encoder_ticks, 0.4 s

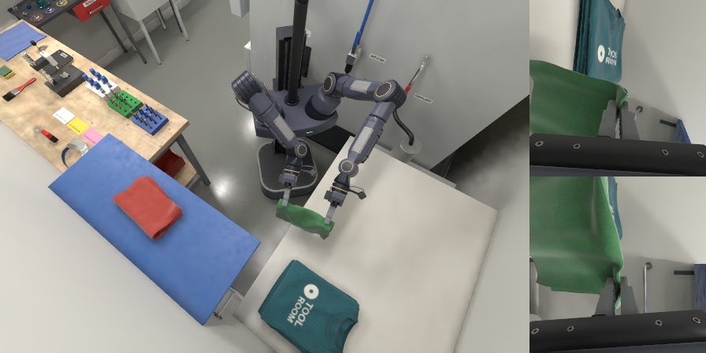R joints -13 38 9 107 60 -58 -139, 617 -161 1106, 85 -34 -40, 34 -22 91, 7. L joints 3 52 26 81 30 -7 18, 715 -10 1105, 77 -50 -40, 34 -21 92, 5. Torso joints 591. Base. Camera 923 -259 2055, -42 3 -91, 14 99 -3
1902,2483,2146,3267,2732,1384,471,7,2077,2642,2344,2972,2389,1964,2257,5,591,0,0,2048

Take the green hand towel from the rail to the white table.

1890,2553,2157,3146,2829,1333,415,6,2014,2717,2234,2759,2390,2184,2264,0,590,0,0,2048
